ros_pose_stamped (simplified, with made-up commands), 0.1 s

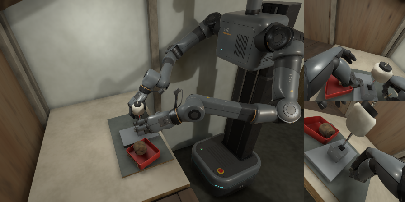R 676 -25 62, 3 -1 -100, 98 21 3, 5, tips 16 33 124, 24 52 124, 6 56 125, -13 40 61. L 696 148 161, 30 -75 -59, -95 -31 -10, 64, tips 17 -6 124, 27 -87 125, 6 -87 125, -13 -40 67. Base. Camera 855 707 653, -28 -78 -55, -92 38 -6
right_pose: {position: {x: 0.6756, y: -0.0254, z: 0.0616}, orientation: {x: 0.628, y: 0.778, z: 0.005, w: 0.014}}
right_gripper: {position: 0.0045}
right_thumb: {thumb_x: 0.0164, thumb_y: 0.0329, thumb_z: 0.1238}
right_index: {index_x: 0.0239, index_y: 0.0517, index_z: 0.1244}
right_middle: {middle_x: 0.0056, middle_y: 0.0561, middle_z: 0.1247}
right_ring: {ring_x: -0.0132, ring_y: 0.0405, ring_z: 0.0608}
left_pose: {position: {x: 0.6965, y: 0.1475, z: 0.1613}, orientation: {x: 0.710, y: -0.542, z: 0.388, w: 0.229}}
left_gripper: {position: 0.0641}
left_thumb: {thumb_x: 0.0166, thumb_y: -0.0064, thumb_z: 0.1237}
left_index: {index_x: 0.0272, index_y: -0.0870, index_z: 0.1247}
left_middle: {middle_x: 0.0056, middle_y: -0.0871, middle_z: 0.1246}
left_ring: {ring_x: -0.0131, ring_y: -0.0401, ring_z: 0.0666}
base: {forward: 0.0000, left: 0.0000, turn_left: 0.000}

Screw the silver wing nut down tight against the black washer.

right_pose: {position: {x: 0.6762, y: -0.0202, z: 0.1074}, orientation: {x: 0.641, y: 0.767, z: -0.006, w: 0.026}}
right_gripper: {position: 0.0000}
right_thumb: {thumb_x: 0.0194, thumb_y: 0.0552, thumb_z: 0.1154}
right_index: {index_x: 0.0229, index_y: 0.0414, index_z: 0.1200}
right_middle: {middle_x: 0.0056, middle_y: 0.0465, middle_z: 0.1200}
right_ring: {ring_x: -0.0132, ring_y: 0.0405, ring_z: 0.0593}
left_pose: {position: {x: 0.6842, y: 0.1323, z: 0.1732}, orientation: {x: 0.691, y: -0.500, z: 0.442, w: 0.277}}
left_gripper: {position: 0.0640}
left_thumb: {thumb_x: 0.0165, thumb_y: -0.0068, thumb_z: 0.1237}
left_index: {index_x: 0.0275, index_y: -0.0875, index_z: 0.1247}
left_middle: {middle_x: 0.0056, middle_y: -0.0869, middle_z: 0.1246}
left_ring: {ring_x: -0.0132, ring_y: -0.0406, ring_z: 0.0664}
base: {forward: -0.0001, left: 0.0000, turn_left: 0.000}
